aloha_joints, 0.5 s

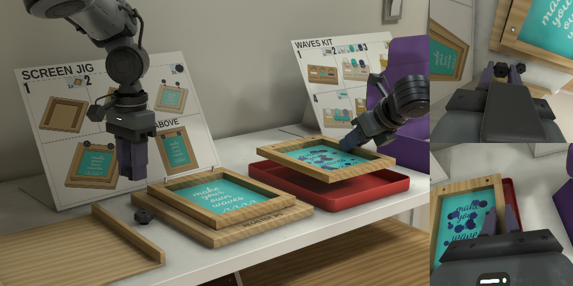R joints 37 56 -99 107 29 -44 -112, 461 -240 78, 76 8 -64, 11 -99 0, 19. L joints 59 37 -80 76 -74 -21 50, 504 257 82, 1 0 -100, -96 -29 -1, 34. Torso joints 688. Base. Camera -548 622 450, 85 -44 -27, -46 -89 -1
[1.027, 0.654, -1.392, 1.322, -1.291, -0.373, 0.875, 0.36, 0.647, 0.986, -1.720, 1.875, 0.502, -0.765, -1.947, 0.20, 0.688, 0.000, 0.000, 0.000]

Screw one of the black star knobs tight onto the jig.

[1.234, 0.390, -1.628, 1.250, -1.294, -0.233, 2.119, 0.00, 0.648, 0.989, -1.719, 1.881, 0.500, -0.764, -1.945, 0.00, 0.687, 0.000, 0.000, 0.000]
